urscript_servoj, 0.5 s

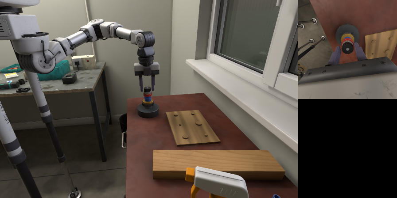R joints -55 106 91 112 75 83 -145, 697 -18 137, 0 0 -100, 100 -3 0, 43. Torso joints 614. Base. Camera 616 -787 450, 10 90 -43, 99 -13 -3
servoj([-0.9517, 1.8533, 1.5881, 1.9506, 1.3128, 1.4487, -2.5236])
rq_move(156)
set_torso([0.614])
set_base([0.000, 0.000, 0.0000])

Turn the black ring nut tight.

servoj([-0.9522, 1.8545, 1.5882, 1.9515, 1.3114, 1.4483, -2.5321])
rq_move(200)
